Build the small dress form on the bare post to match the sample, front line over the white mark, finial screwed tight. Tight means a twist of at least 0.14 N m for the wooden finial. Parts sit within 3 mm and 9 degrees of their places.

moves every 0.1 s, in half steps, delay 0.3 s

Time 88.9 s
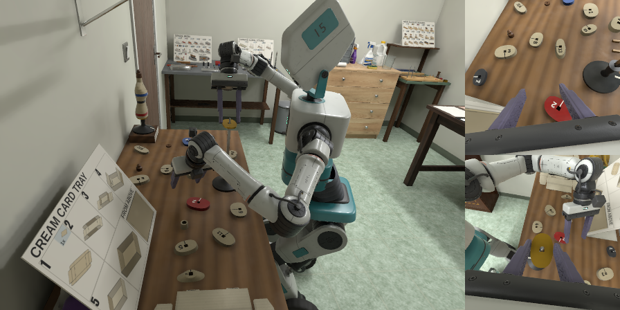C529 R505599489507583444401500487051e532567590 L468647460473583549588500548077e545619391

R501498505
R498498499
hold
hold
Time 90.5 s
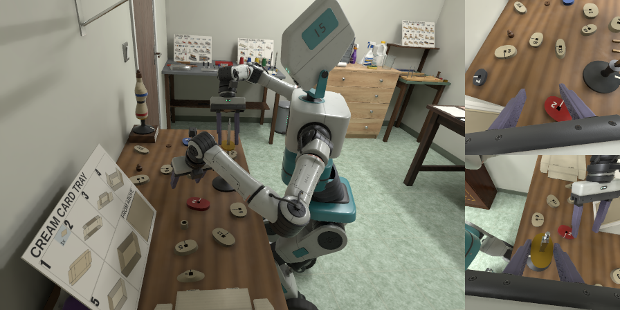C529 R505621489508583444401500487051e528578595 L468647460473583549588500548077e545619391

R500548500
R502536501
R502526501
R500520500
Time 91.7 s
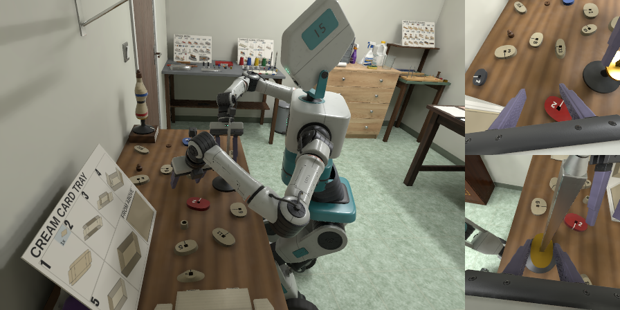C529 R505646489508583444401500487051e526588597 L468647460473583549588500548077e545620391

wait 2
R495488525
R490474552500504500500
R488468572500522500500
R484470581500544500500
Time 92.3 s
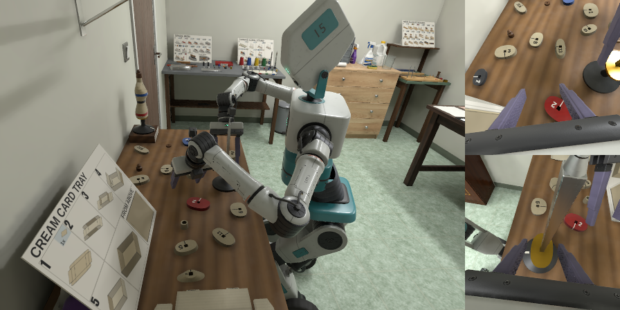C529 R505646489508583444401500487070e526588597 L468647460473583549588500548077e545620391

R484476590500554500500e557448585
R483484599501554498500e564450580
R483490604501554498500e567462575
R484494606501554498507
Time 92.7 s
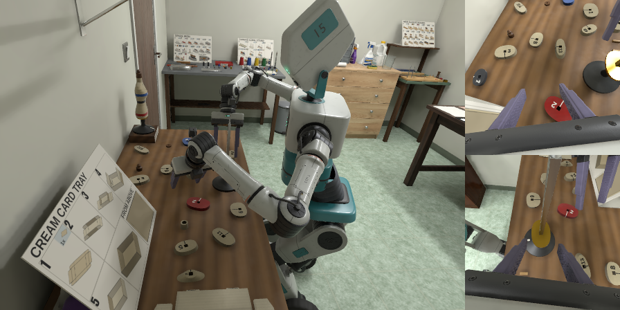C529 R502640503498583444400500504070e532583611 L468647460473583549588500548077e545620391

R486496610501554498500
R486496610503554499500
R486496610503554499500
R487496613501554498500e567492544
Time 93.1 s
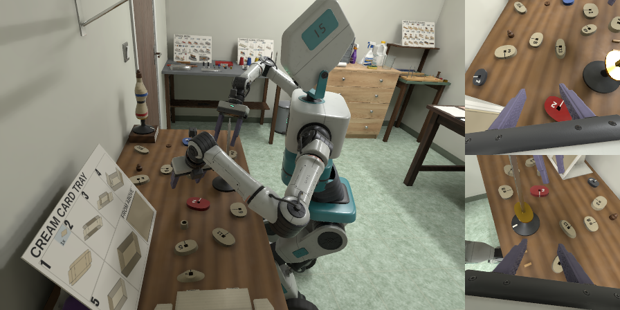C529 R499638523478582448408500540070e547575628 L468647460473583549588500548077e545620391

R487496613501554498500e565494539
R487496613503552499500
R488496614503554499500
R490496615503554499500
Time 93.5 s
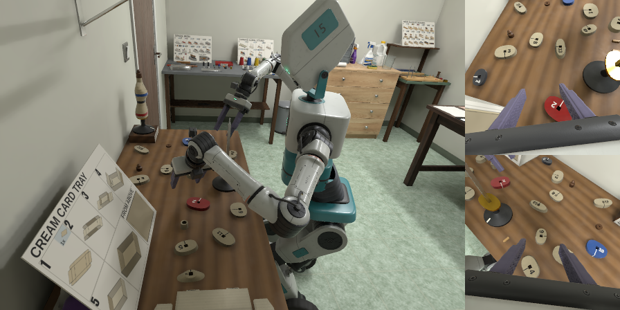C529 R496636550457583463436501576077e563573640 L468647460473583549588500548077e545620391

R490494608503556499500e536504517
R491496597501556498500e525496508
R495496576503550499500
R496498554503544499500
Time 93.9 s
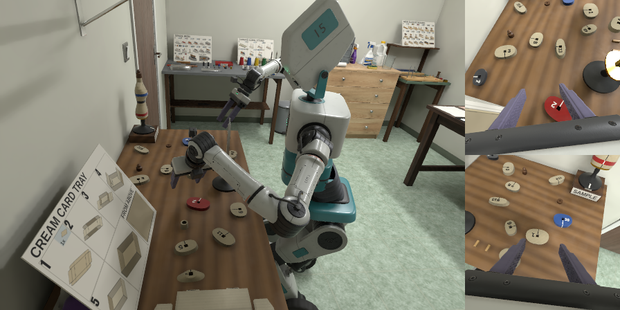C529 R494635575446583483471501596077e576575647 L468647460473583549588500548077e545620391

R498500531503534499500
R500500516503524499500
R501500505500512500500
R499500502500504500500
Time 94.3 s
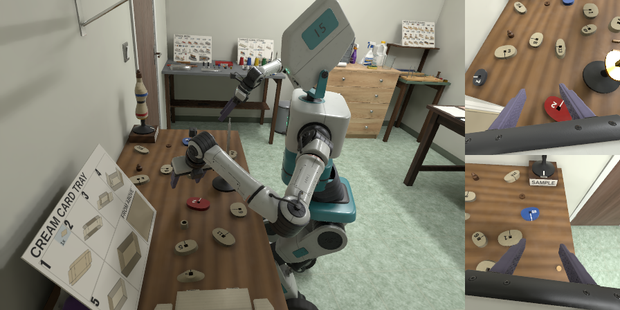C529 R493634592444583504508501600077e579574647 L468647460473583549588500548077e545620391

hold
hold
hold
R500494500e501490498 L500494500
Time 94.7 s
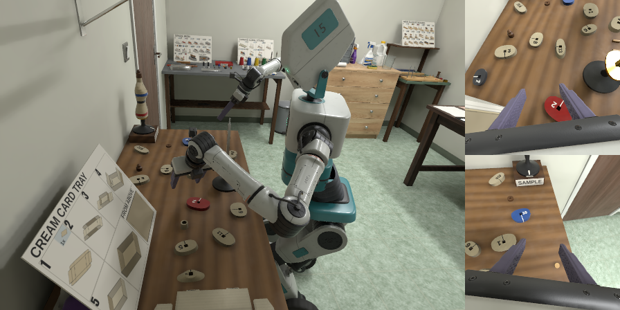C529 R493634594445583511520501598077e577572646 L468647460473583549588500548077e545620391

R500482500e501478498 L500482500e501482498
R501470498e500468500 L500470500e501470498
R501460498e500460500 L500460500e500462500
R500452500e500456500 L500452500e499458502
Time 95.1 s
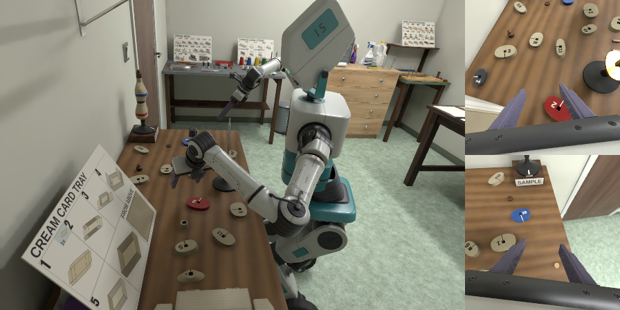C529 R493634594445583511520500598077e577572646 L468647460473583549588500548077e545619391

R500446500e503454499 L500446500e497456501
R500452500e501458498 L500452500e497458501
R500462500e500462500 L500462500e500462500
R500464500e500462500 L500464500e502462501
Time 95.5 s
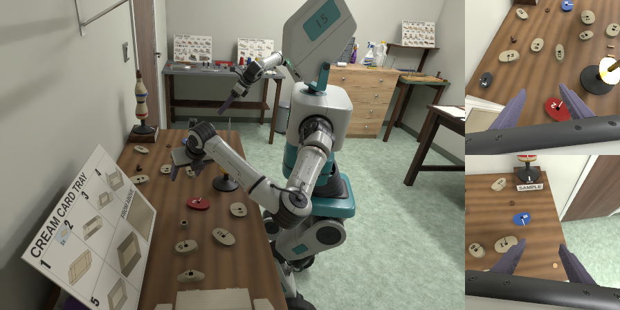C529 R493625594445583511520500598077e577563646 L468638460473583549588500548077e545611391

R500460500e500460500 L500460500e500462500
R499460502e500460500 L500462500e500462500
R500460500e500460500 L500462500e503460499
R500460500e500460500 L500460500e501460498
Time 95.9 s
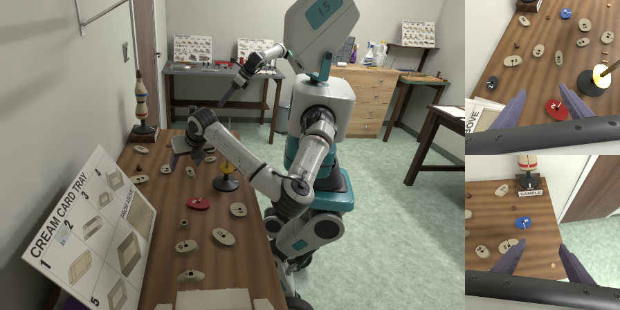C529 R493616594445583511520500598077e577554645 L468629460473583549588500548077e545602391

R500460500e500462500 L500458500e500460500
R500462500e500462500 L500462500e500462500
R500464500e500462500 L500464500e503462499
R500464500e500462500 L500464500e503462499
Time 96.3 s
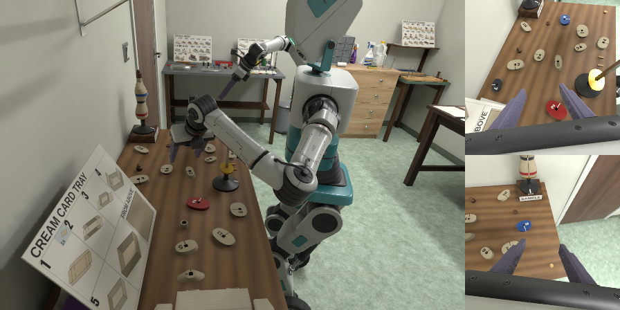C529 R493607594445583511520500598077e577545645 L468620460473583549588500548077e545594391

R500462500e500462500 L500460500e500462500
R500464500e500462500 L500462500e500462500
R500468500e497464501 L500470500e503462499
R500478500e497468501 L500480500e506466497
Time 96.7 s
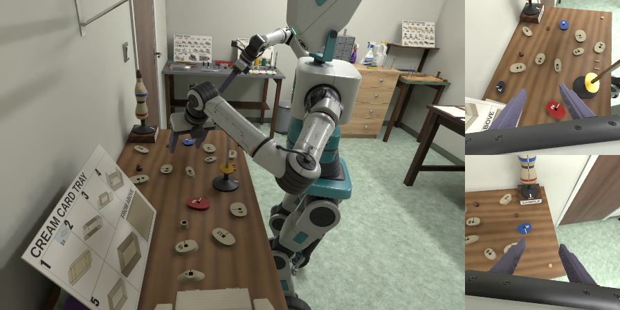C529 R493598594445583511520500598077e577537645 L468611460473583549588500548077e545585391

hold
hold
hold
hold
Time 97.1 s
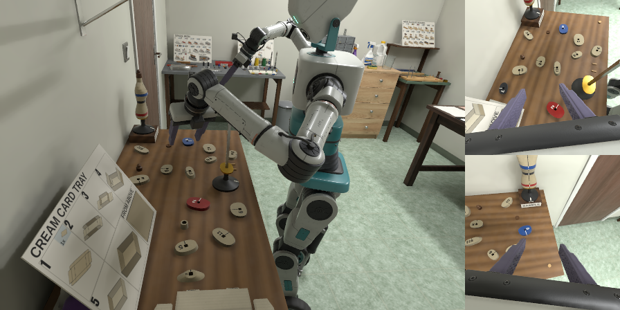C529 R493592594445583511520500598077e577529646 L468605460473583549588500548077e545577391

hold
hold
B502500508
B506500524
R497500498 B510500541
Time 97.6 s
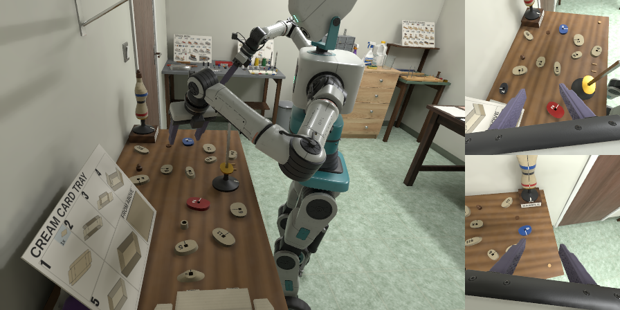C529 R493592594445583511520500598077e577529646 L468604460473583549588500548077e546577390

L499500497 B513501554
R498500496 L499500497 B514501562
B514501564
L501500498 B514501559
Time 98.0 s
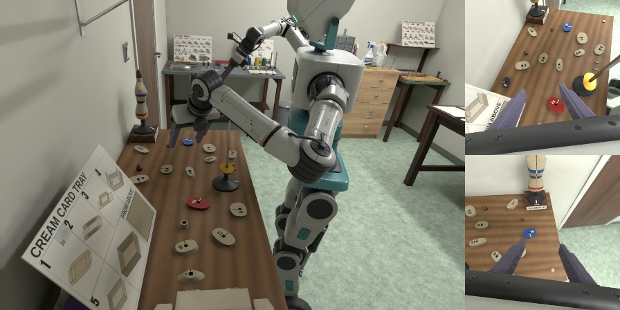C529 R486591588445583507513500599077e566529644 L470604452470583547585500553077e552577388

L502500501500498500500 B512500549
B508500535
R502498504 L499498502500500500500 B504500518
hold
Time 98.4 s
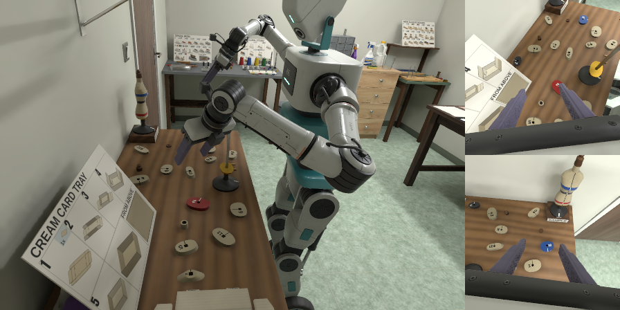C529 R469591565444583497494500600077e536528636 L478604429462583541573500568077e571576381

R501500503 L499500502
hold
hold
hold
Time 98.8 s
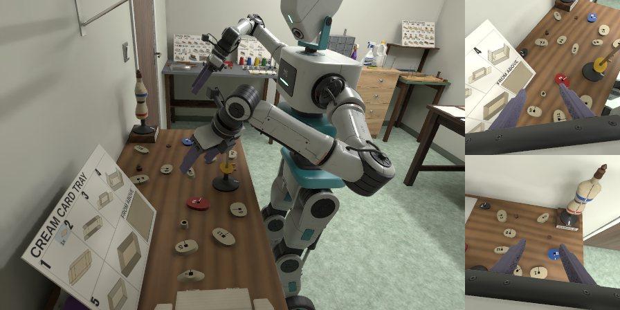C529 R463591557445583493488500599077e526529632 L482604422459583538568500573077e578576380

R497502505500512500500 L497518512500490500500
R493506512499526502500 L496536526500482500500
R484528523501538503500 L496556542500478500500
R476554532501544505500 L494570553500478500500
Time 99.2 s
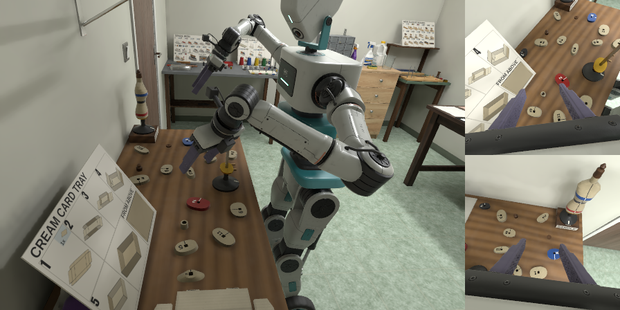C529 R464591557445583493488500599077e527529632 L482604422459583538568500573077e578576380

R478576538501546505500e459508464 L492578560500480500500
R485584537501544505500e455514462 L494578561500480500500
R498584531501544503500e453520458 L495578560502480501500
R511584525501544503500e451522453 L495578560502480501500
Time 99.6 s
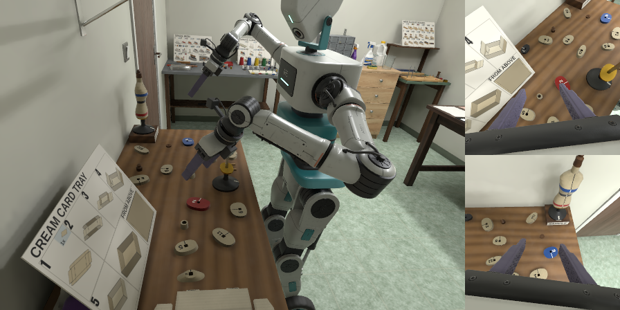C529 R461596561443582505509500600077e521528627 L481614429454583532558500582077e579579381

R525586517502546501500 L495580560500480500500
R536586510500546500500 L494578557499482502500
R545584499498546499500e451566450 L496572546499482502500
R553582489498546496500e455574450 L498566534500482500500
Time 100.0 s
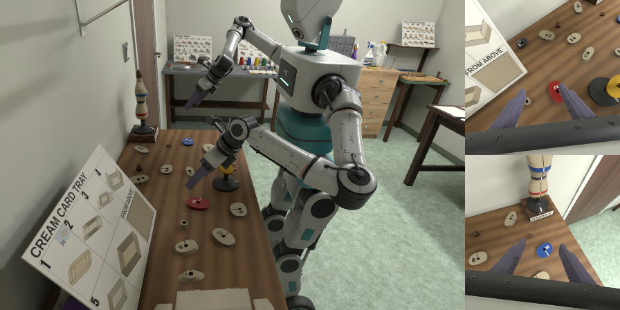C529 R460616569447580527546500589077e511532617 L480634444450583524543500590077e575592385

R558580481498546496500e461566440 L498556520500486500500
R559576479497546498500 L499542509500490500500
R551570481497542498500 L501522503
R536562486497538498500
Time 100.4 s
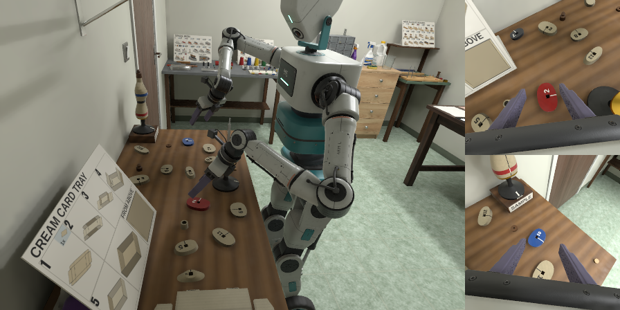C529 R469635569461581543574500567077e499545606 L479650454447583517530500596077e571606394

R523548493498530499500
R512534495498522499500
R505518499
hold
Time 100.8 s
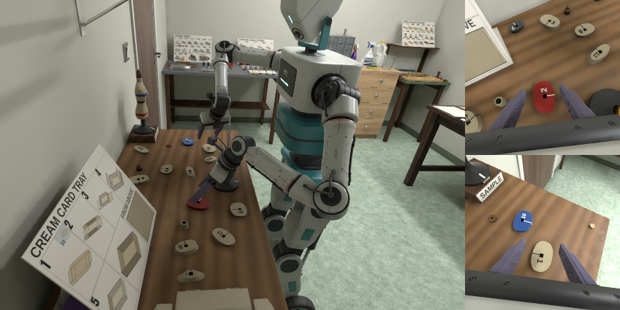C529 R479651565477582552592500540077e494558595 L479655455446583514525500597077e572610397

R500500500
hold
R500502500
R500510500
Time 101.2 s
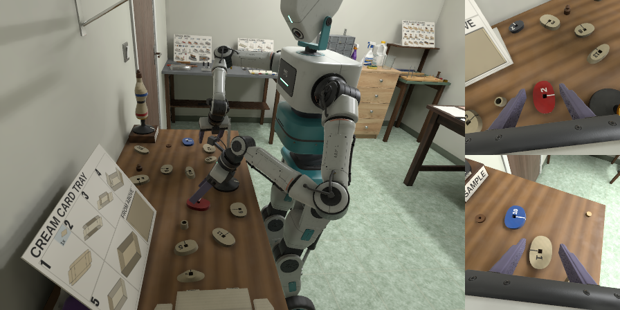C529 R481655564483583553595500531077e494561593 L479655455446583514525500597077e572610397

R500522500
R499530497
R501532498
R502528501
R499520502
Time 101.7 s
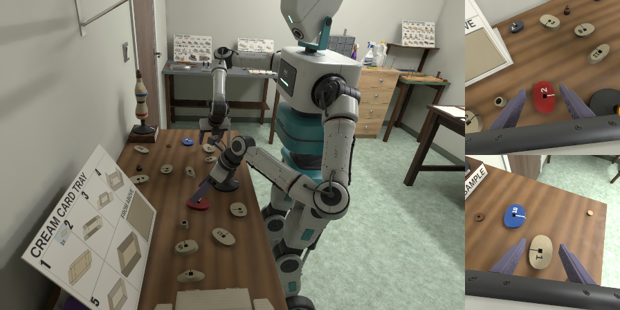C529 R481657564483583553595500531077e494563593 L479655455446583514525500597077e572610397

R500514500e503520506
R501508498e504522509
R500504500 L500502500
hold
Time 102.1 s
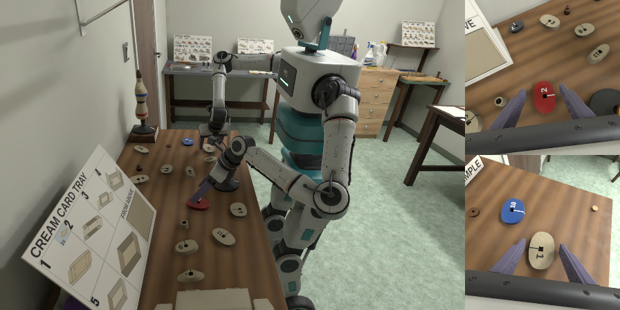C529 R481664564483583553595500531077e493567591 L479655455446583514525500597077e572610397

hold
R500500500499500502460
R500500500499500502460
R500500500500500500460
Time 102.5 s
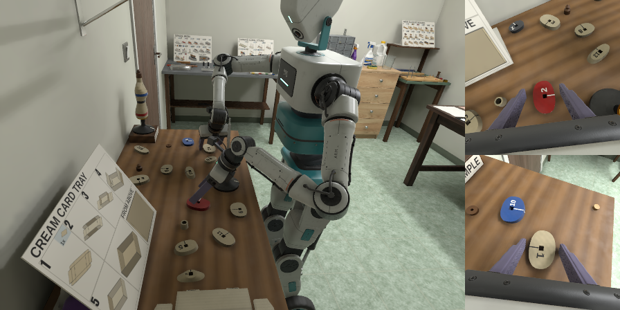C529 R481665564483583553595500531077e494570592 L479655455446583514525500597077e572610397

hold
R500500500500500500460
R500500500500500500490
R500500500500500500490
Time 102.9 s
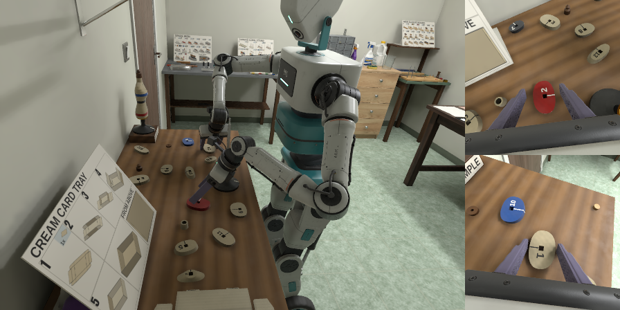C529 R481665564482583553595500531058e494570592 L479655455446583514525500597077e572610397

R500500500500500500490
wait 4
R498476499500492500500
R497452498500482500500
R489438491500468500500
R480434486501454498500
R474430478503448499500
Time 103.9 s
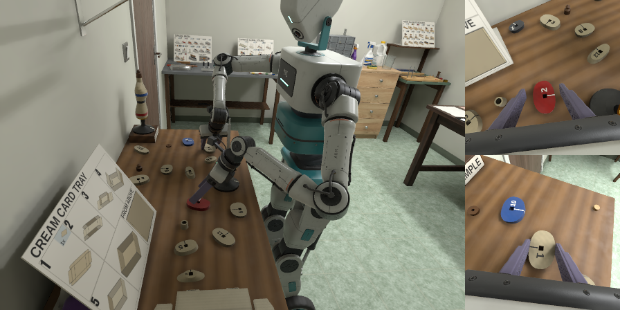C529 R481663564481583552594500534057e494568593 L479656455446583514525500597077e572610397

R467426469502446501500
R462422461500446500500e511436516
R461422456500446500500
R460422453500446500500
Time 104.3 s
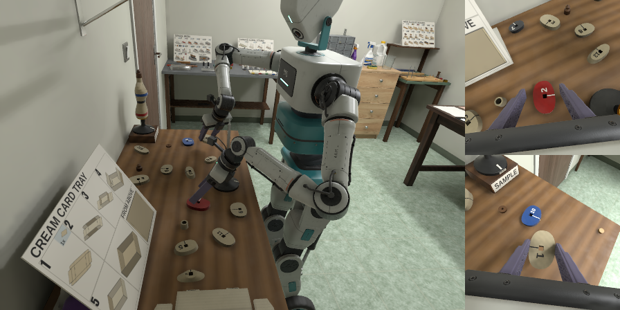C529 R477649561466583544579500561057e495558597 L479655455446583514525500597077e572610397

R461422452500446500500
R467424453500446500500
R476430451498446499500e528458535
R483434450497446501500
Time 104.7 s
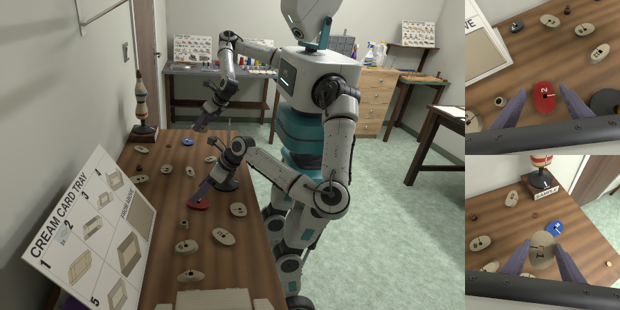C529 R469631552451583527547500588057e498545602 L479656455446583514525500597077e572610397

R491436453500446500500
R500440453500444500500
R508446456500444500500
R517450456500446500500e524488530
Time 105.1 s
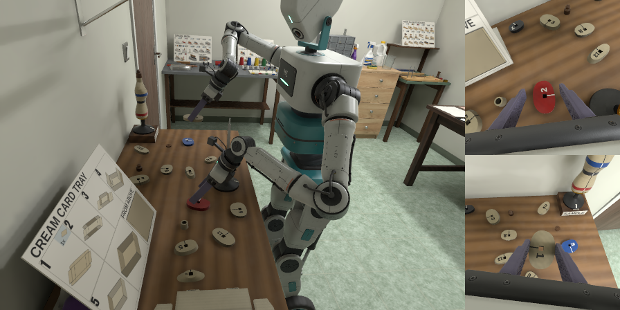C529 R463616541444583504508500600057e504536609 L479656455446583514525500597077e572610397

R525456457500446500500e523490528
R534460458498446499500e520496528
R541464459498446499500e517502526
R547468463500446500500e515504523
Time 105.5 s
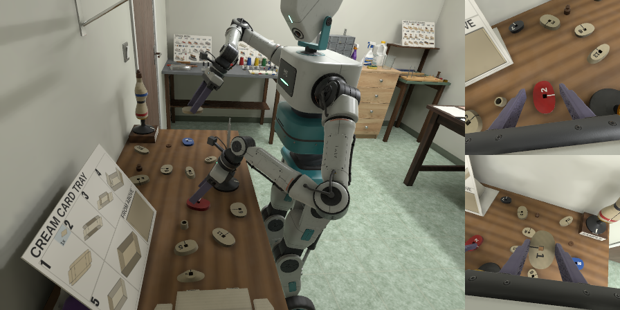C529 R464603531447583482467500594057e509533616 L479655455446583514525500597077e572610397

R556474464500444500500e512506519
R564478466500444500500
R570482467500446500500
R569486469500446500500
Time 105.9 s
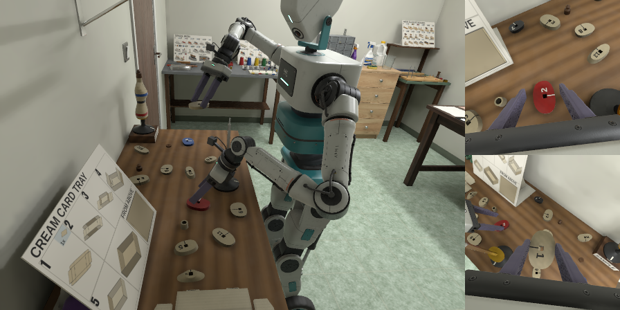C529 R473595522459583462432500574057e513532621 L479656455446583514525500597077e572610397

R567488470498444499500
R558490472499444497500
R550490474501446498500
R539494477500452500500
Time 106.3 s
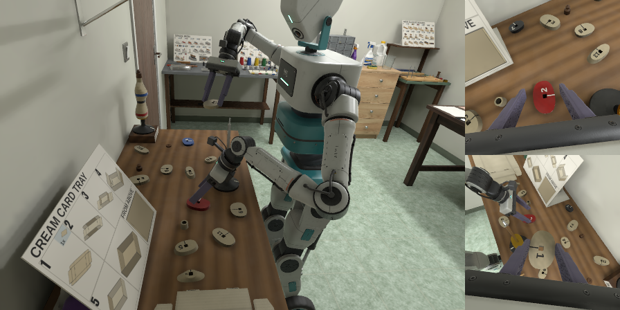C529 R488591515477583449408499540057e514534623 L479655455446583514525500597077e572610397

R530496481500458500500e482508480
R517498487500468500500
R508500491500478500500
R503500495498488499500
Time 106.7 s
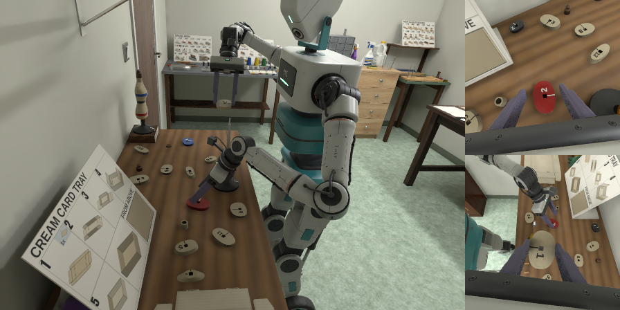C529 R499589509499583444400500501057e510538621 L479656455446583514525500597077e572610397

R501500498
hold
hold
R503500483502500501500
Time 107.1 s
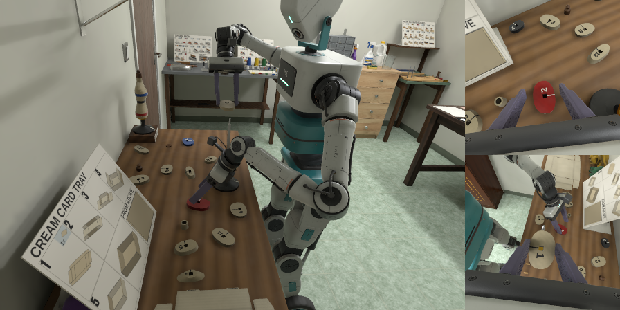C529 R501589506510583445401500484057e507539617 L479656455446583514525500597077e572610397

R507500465
R509502450
R509504442
R509506445497498501500
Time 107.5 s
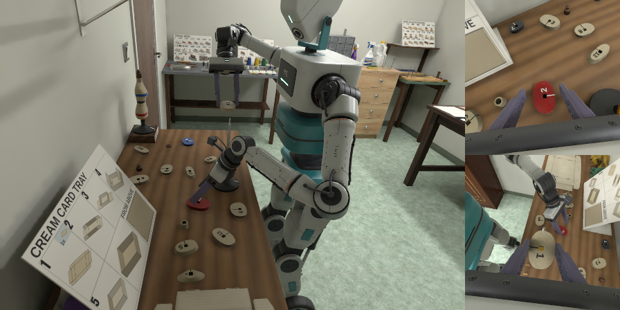C529 R502589504510583445402500483057e507539616 L479655455446583514525500597077e572610397

R509508454
R506508471
R502510485500500500500
R500514493e498496492
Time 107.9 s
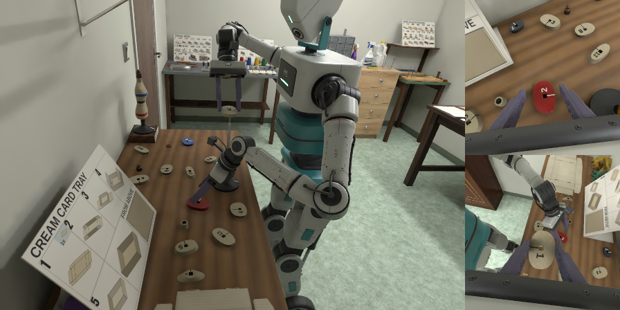C529 R504590493510583445402500482057e502537605 L479656455446583514525500597077e572610397

R499518497
R502522501
R501528503
R500524500
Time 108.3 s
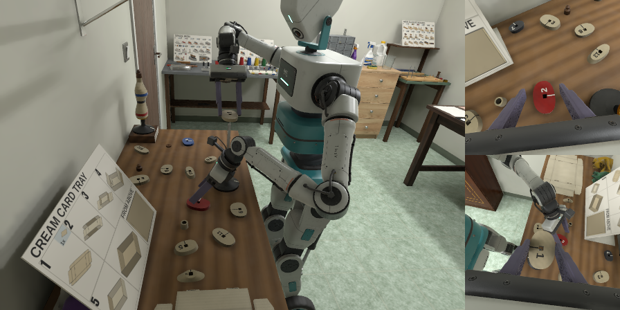C529 R504592489510583445402500482057e500536601 L479655455446583514525500597077e572610397

R500518500
R500514500
R500512500
hold
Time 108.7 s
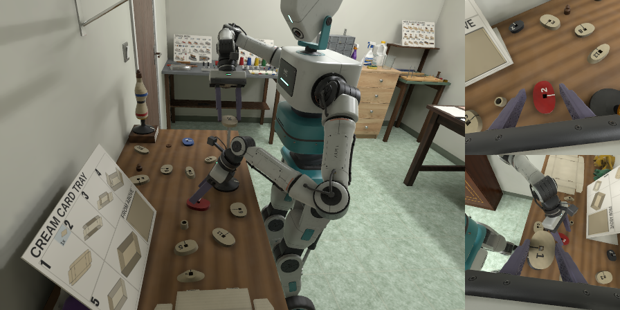C529 R504597489510583445402500482057e499538601 L479656455446583514525500597077e572610397

hold
R496506502
R495506504
R500506500
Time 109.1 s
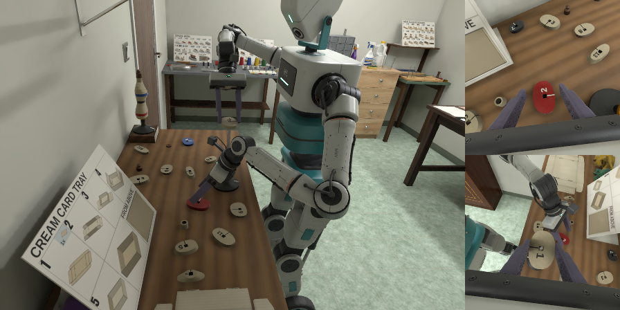C529 R504599489510583445402500482057e499539601 L479655455446583514525500597077e572610397

R508502495
R503498495
R498498496500500500500
R499498502
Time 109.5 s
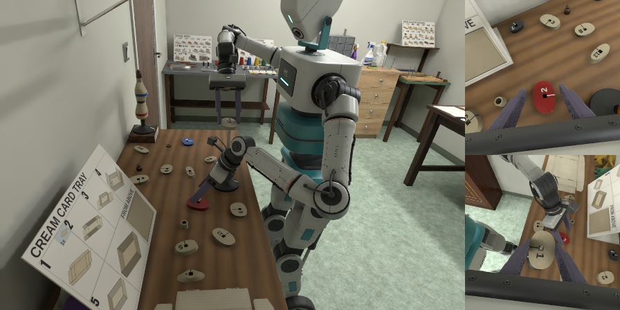C529 R504600489510583445402500482057e499540601 L479656455446583514525500597077e572610397

R503498506
hold
R500500500
R499502497
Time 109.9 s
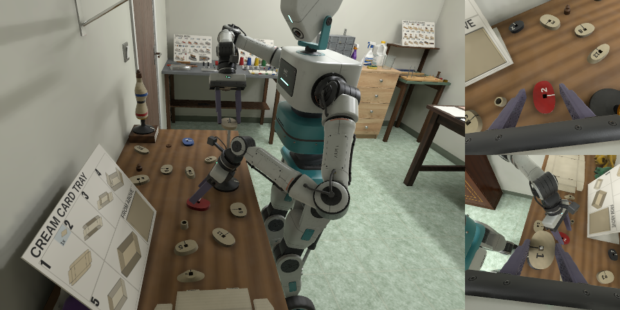C529 R504600489510583445402500482057e499539601 L479655455446583514525500597077e572610397

hold
R500500500
hold
R500502500 L500502500
